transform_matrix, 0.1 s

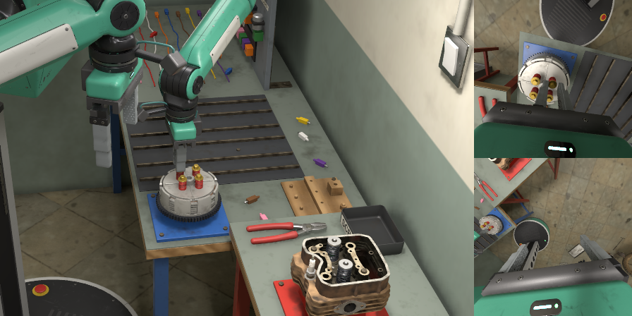R 394 -424 503, 0 0 -100, 0 -100 0, 110. L 366 50 135, 0 -1 -100, -44 90 -1, 19. Base. Camera 728 -1354 1138, -14 82 -56, 98 20 5
right matrix: 1.000 0.001 -0.002 0.394 0.001 -1.000 0.001 -0.424 -0.002 -0.001 -1.000 0.503; gripper: 0.110
left matrix: -0.897 -0.443 -0.003 0.366 -0.443 0.897 -0.009 0.050 0.007 -0.007 -1.000 0.135; gripper: 0.019
base: 0.000 0.000 0.000

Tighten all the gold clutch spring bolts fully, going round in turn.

right matrix: 1.000 0.000 -0.003 0.394 0.000 -1.000 0.002 -0.424 -0.003 -0.002 -1.000 0.502
left matrix: -0.897 -0.443 -0.004 0.367 -0.443 0.897 -0.008 0.050 0.007 -0.006 -1.000 0.130; gripper: 0.017
